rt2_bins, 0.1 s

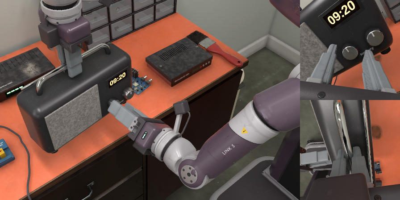R 557 -346 272, 4 0 -100, 13 -99 1, 12. L 488 -277 154, 13 -99 0, -70 -9 -71, 43. Camera 761 166 741, -43 -53 -73, -78 62 0

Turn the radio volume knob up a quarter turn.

0 128 128 128 128 128 128 255 127 128 128 128 128 128 137
